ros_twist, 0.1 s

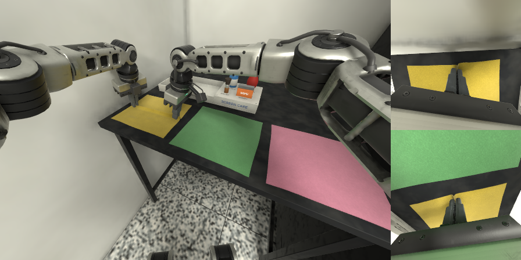R 551 29 817, 12 21 -97, -86 50 0, 2. L 655 208 816, 18 17 -97, 69 -73 0, 2. Base. Head -5 42. Camera 123 -7 1122, 74 -7 -67, -9 -100 0

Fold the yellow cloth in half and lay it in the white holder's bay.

right_twist: {linear: {x: -0.003, y: 0.001, z: 0.157}, angular: {x: 0.00, y: 0.00, z: 0.00}}
right_gripper: {position: 0.004}
left_twist: {linear: {x: 0.000, y: 0.006, z: 0.154}, angular: {x: 0.00, y: 0.00, z: 0.00}}
left_gripper: {position: 0.000}
cmd_vel: {linear: {x: 0.000, y: 0.000}, angular: {z: 0.00}}
head: {pan: 0.00, tilt: 0.00}
